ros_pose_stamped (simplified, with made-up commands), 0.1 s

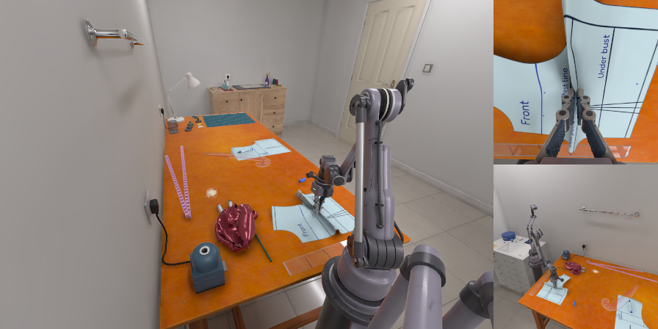R 199 -328 26, 0 0 -100, -56 -83 0, 2. Camera 53 406 633, 51 -71 -49, -81 -58 0
pose: {position: {x: 0.1986, y: -0.3283, z: 0.0262}, orientation: {x: 0.957, y: -0.291, z: 0.001, w: 0.001}}
gripper: {position: 0.0020}

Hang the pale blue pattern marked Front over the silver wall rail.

pose: {position: {x: 0.2072, y: -0.3282, z: 0.0654}, orientation: {x: 0.957, y: -0.291, z: 0.001, w: 0.002}}
gripper: {position: 0.0042}
